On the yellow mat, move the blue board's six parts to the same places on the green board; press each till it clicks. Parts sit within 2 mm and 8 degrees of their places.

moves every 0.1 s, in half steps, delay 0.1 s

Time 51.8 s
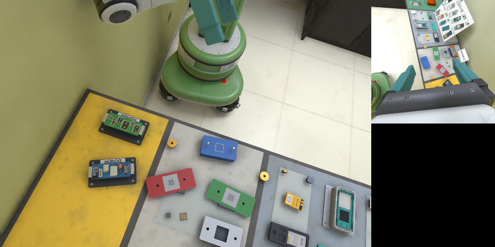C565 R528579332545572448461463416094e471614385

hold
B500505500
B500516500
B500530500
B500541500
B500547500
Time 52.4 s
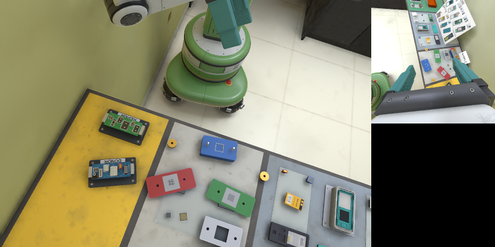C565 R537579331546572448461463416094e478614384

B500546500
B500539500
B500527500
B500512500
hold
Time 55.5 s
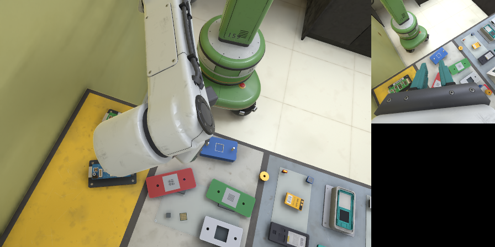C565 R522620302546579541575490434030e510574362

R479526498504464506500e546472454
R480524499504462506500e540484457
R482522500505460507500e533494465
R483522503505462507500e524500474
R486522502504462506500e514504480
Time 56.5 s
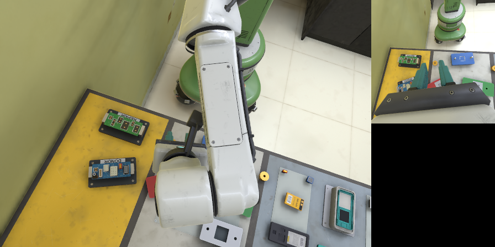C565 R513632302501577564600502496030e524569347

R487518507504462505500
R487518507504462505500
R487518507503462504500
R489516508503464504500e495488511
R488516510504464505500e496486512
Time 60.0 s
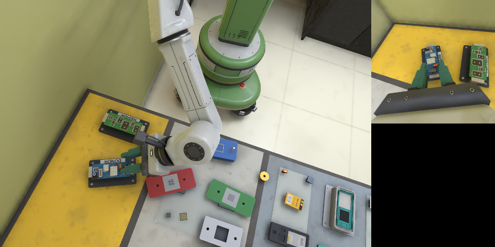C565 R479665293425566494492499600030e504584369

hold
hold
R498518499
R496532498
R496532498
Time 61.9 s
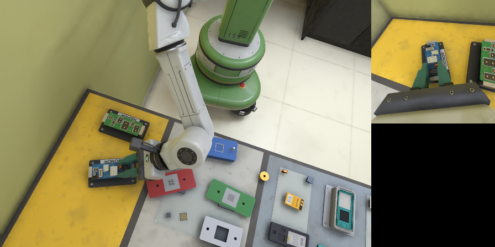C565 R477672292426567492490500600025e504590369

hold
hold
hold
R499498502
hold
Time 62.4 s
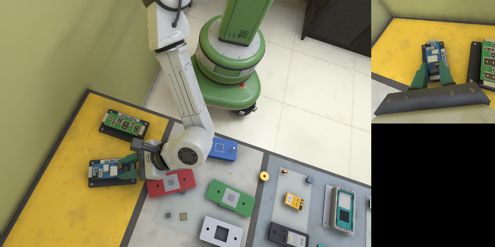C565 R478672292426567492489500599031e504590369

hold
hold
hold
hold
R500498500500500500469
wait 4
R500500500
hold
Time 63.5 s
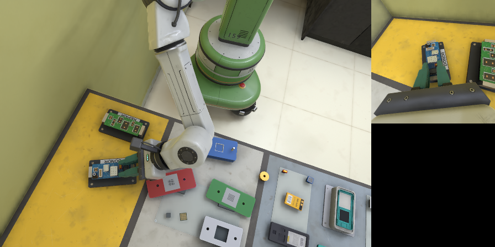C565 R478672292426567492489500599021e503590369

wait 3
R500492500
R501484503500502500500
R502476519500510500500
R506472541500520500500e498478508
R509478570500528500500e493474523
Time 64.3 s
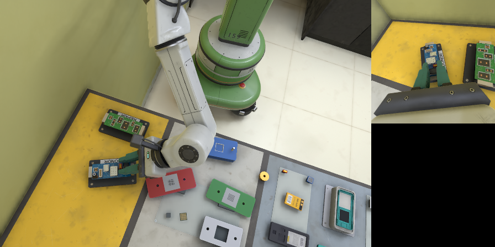C565 R478669294426567495494500600021e503589370

R512488594500532500500e487482534
R513498606502534501500e484492539
R515506602502534501500e484498539
R514518583500530500500e489510526
R510522559500526500500
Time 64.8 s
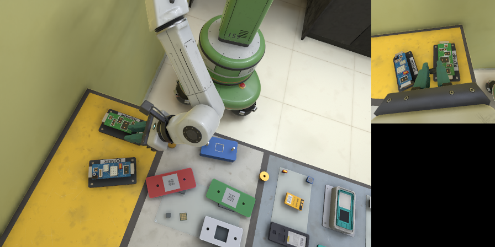C565 R481667316427566514519500598021e500585378

R505516530500516500500
R502508510
hold
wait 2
R501502498
R503506499
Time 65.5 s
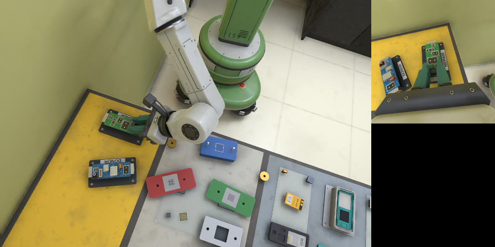C565 R482670324429567523531501595021e499587380

R502510501
R500512500
R500518500
R500526500501498498500
R500528500
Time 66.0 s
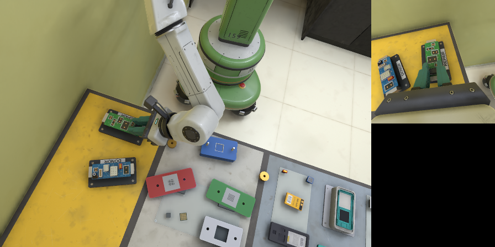C565 R483672324428565523531500595021e499589379

hold
hold
R500516500
R500504500498500495510
R500502500
hold
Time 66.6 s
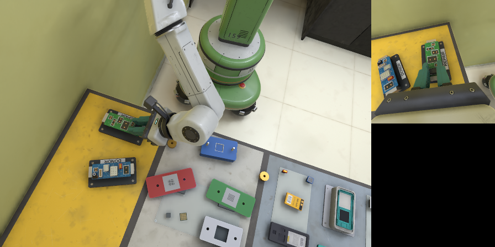C565 R483672324429566524531500595021e499589379

hold
hold
hold
hold
hold
R499492502
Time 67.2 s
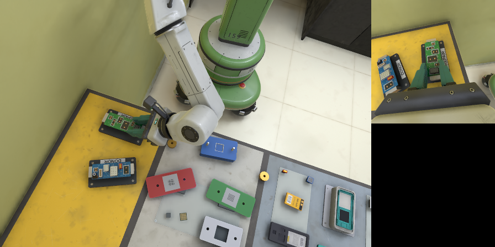C565 R483672324429567523531500595031e499589379

R499484497500498500491
R496476482499490502500
R490474463499480502500
R481478436500472500500
R474486415500470500500e512490472
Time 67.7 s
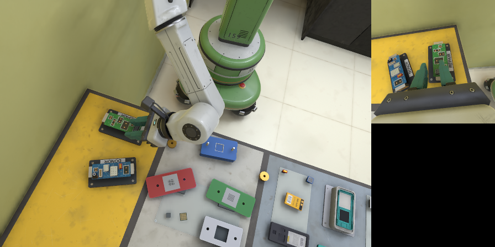C565 R481667318427566516521500598026e499586380

R471496404500468500500e515500463
R471504407499466502500e512510468
R477516426499470502500e508518475
R486524448499474502500
R494516472500484500500
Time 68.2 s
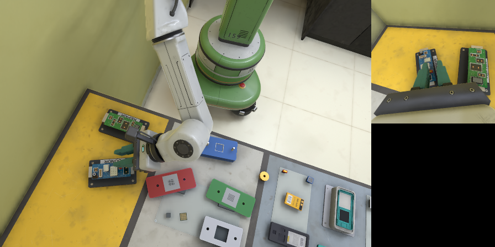C565 R474668296425566496494500600022e502587372

R497508492
hold
hold
hold
R502506501
R501510503
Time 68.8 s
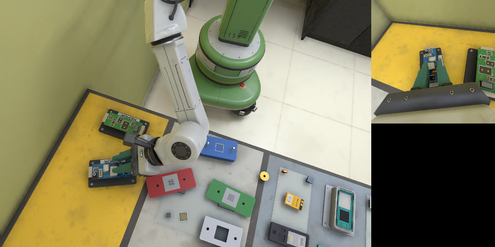C565 R474670294425566492489500599022e502588371

R499510502
Re496516507
R500502500
hold
hold
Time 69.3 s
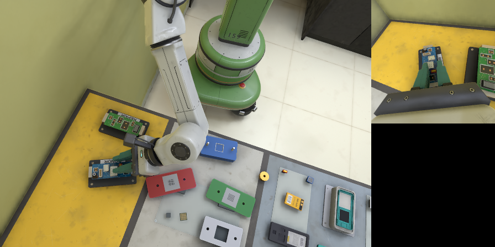C565 R474672295425566492490500599022e502591372

R501500498500502500478
hold
hold
hold
hold
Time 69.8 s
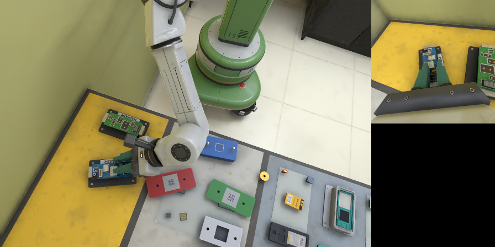C565 R474672294425566493490500600016e502591372

hold
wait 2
R500492500
R500484504
R502476521500508500500
R507474544500520500500
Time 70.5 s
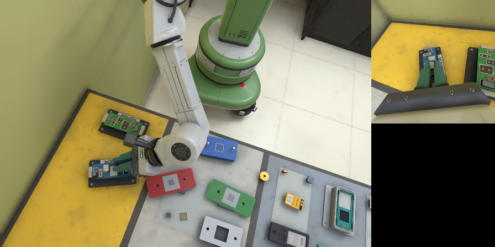C565 R474670294425566493490500600013e502590372

R514478574500528500500
R518488597500532500500e486482540
R519498608500534500500e486490540
R518506606500534500500e487500538
R516518587502530501500e489508530
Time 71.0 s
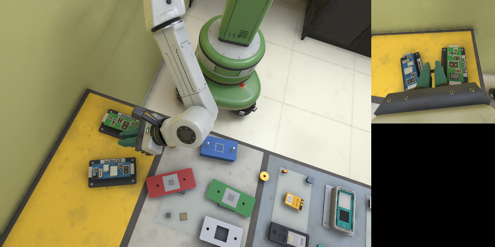C565 R477666314425566510514501599013e499586380

R511524562502526501500
R506518532
R501506512500506500500
hold
hold
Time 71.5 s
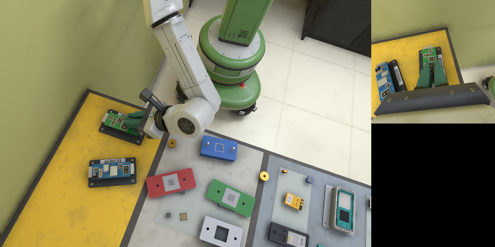C565 R480670328428565523531500595013e498589385

hold
R500504500
R500508500
R502512501
R500512500
R500520500
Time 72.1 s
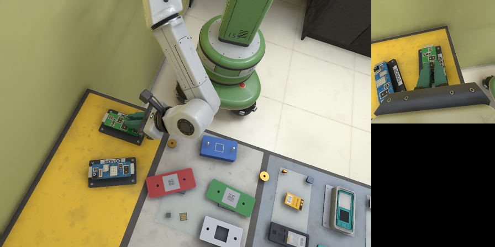C565 R480671328428565523531500595013e498590384

R500528500
R500530500
hold
hold
R500516500
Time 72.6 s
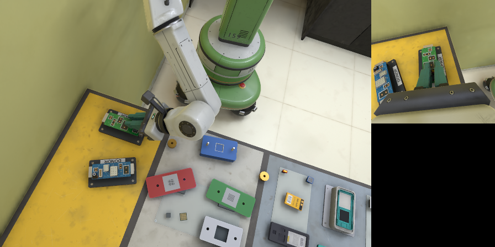C565 R480672328427564524532500595013e498591383

R500504500498500495510
R500502500498500495500
hold
hold
hold
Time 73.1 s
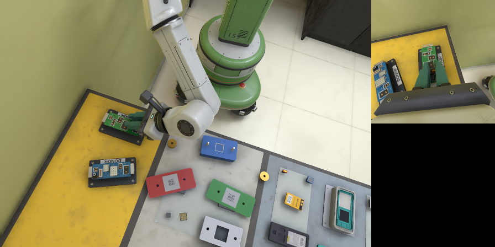C565 R480672328428566524531500595023e498590384

hold
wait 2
R500492500
R499486497500498500511
R496478487500492500500
R491476469500486500500
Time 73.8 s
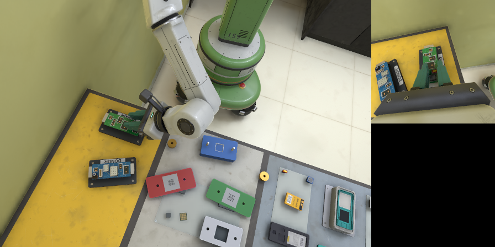C565 R480670327428566523530500595023e498590385

R485480445500480500500e508482480
R478484424499476502500
R473490408499474502500
R473498399502472501500
R476504402502472501500
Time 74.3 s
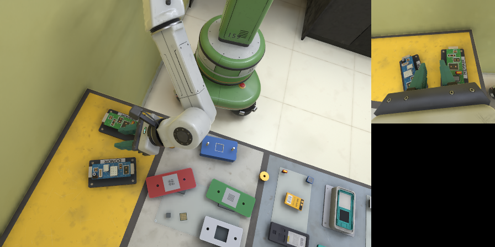C565 R474666309425565508511500599034e500587379

R478510415499474502500e515512463
R482516435497476501500
R488520453499480502500
R494516477500488500500
hold
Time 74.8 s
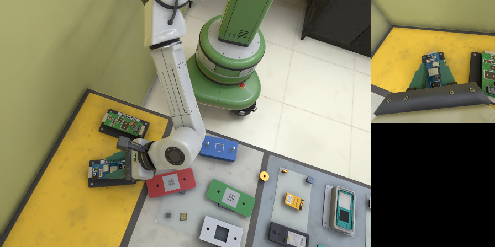C565 R470669291424565493491500600034e503591370

hold
hold
hold
R502506501
R502512501
R500512500
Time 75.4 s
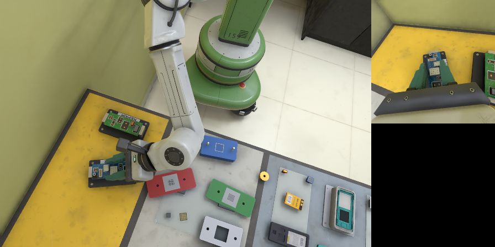C565 R470671291424565492490500600034e503592370

hold
R500502500
R500500500500500500466
hold
hold
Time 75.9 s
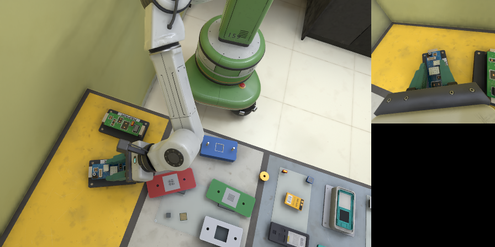C565 R470672291424565493490500600034e503593370

hold
hold
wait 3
R502492501
R502484505
R502476523500510500500
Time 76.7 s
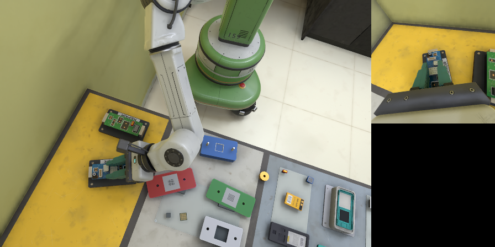C565 R470671291424565492490500600024e503593370

R505474547500520500500
R510480577500528500500
R513488601500532500500e485476542
R513498615500534500500
R516506614502534501500
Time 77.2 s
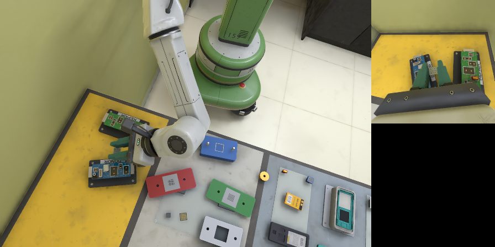C565 R472666306424565505508501600024e500588377

R513518592502530501500
R510524564500526500500
R505518534501516498500
hold
hold
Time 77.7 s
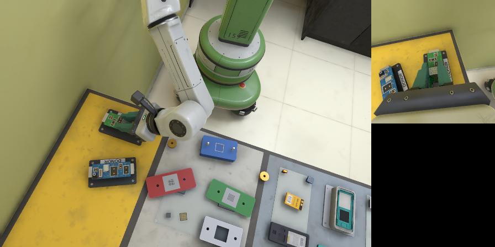C565 R475670326427565523531500595024e497590385

hold
R500504500
R499510502
R499512502
R500512500
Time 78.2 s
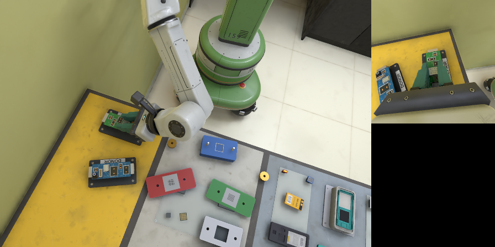C565 R474671326428565524531500595024e497590385

R502520501
R502530501
R501530503
hold
hold
R499518502e500500500
